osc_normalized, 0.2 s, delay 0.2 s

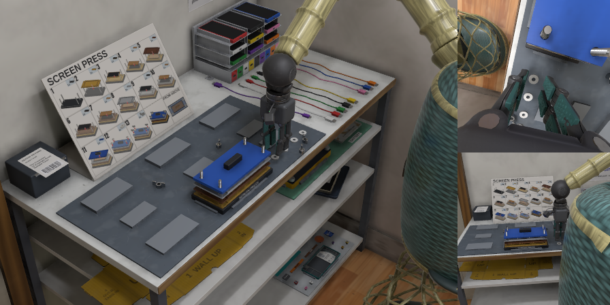R 559 -52 55, 0 0 -100, 97 -24 0, 31. Base. Camera 80 1346 1107, 33 -74 -59, -91 -40 0

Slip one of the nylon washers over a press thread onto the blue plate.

[0.000, 0.003, -0.090, 0.000, 0.000, 0.000, 0.45, 0.000, 0.000, 0.000]
